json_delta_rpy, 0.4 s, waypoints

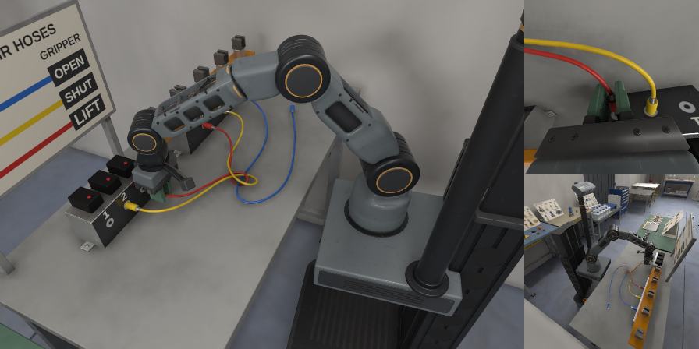R 569 154 904, 9 -1 -100, 14 99 0, 14. Base. Camera 122 696 1551, 24 -70 -68, -96 -29 -4

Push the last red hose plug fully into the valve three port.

{"arm": {"position": {"x": 10.7, "y": -1.0, "z": 0.0}, "rotation": {"roll": -0.3, "pitch": -0.2, "yaw": -0.6}, "grip": 0.01}, "base": {"forward": 0.5, "left": 0.0, "turn_left": 0.0}}
